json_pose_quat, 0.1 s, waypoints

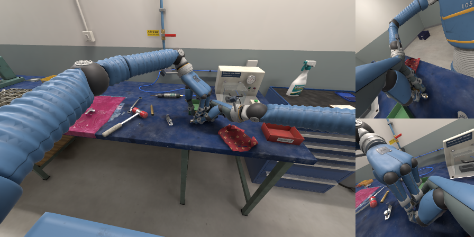R 733 -5 37, -6 79 -62, 100 8 0, 8, tips 28 50 199, 29 96 200, 11 72 101, -18 68 90. L 733 6 81, 1 -2 -100, 44 90 -1, 1, tips 28 -58 198, 43 -90 201, 10 -81 198, -19 -69 90. Camera 109 12 490, 79 13 -59, 16 -99 0
{"right": {"position": [0.733, -0.005, 0.037], "rotation": [0.323, -0.609, -0.661, -0.297], "gripper": 0.008, "thumb": [0.028, 0.050, 0.199], "index": [0.029, 0.096, 0.200], "middle": [0.011, 0.072, 0.101], "ring": [-0.018, 0.068, 0.090]}, "left": {"position": [0.733, 0.006, 0.081], "rotation": [0.008, 0.224, 0.975, -0.008], "gripper": 0.001, "thumb": [0.028, -0.058, 0.198], "index": [0.043, -0.090, 0.201], "middle": [0.010, -0.081, 0.198], "ring": [-0.019, -0.069, 0.090]}}

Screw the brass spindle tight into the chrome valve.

{"right": {"position": [0.732, -0.004, 0.035], "rotation": [0.324, -0.606, -0.664, -0.295], "gripper": 0.000, "thumb": [0.028, 0.069, 0.193], "index": [0.032, 0.078, 0.194], "ring": [-0.018, 0.067, 0.092]}, "left": {"position": [0.729, 0.005, 0.079], "rotation": [-0.004, 0.296, 0.955, -0.001], "gripper": 0.000, "thumb": [0.026, -0.073, 0.193], "index": [0.040, -0.077, 0.196], "middle": [0.011, -0.082, 0.199], "ring": [-0.019, -0.068, 0.090]}}
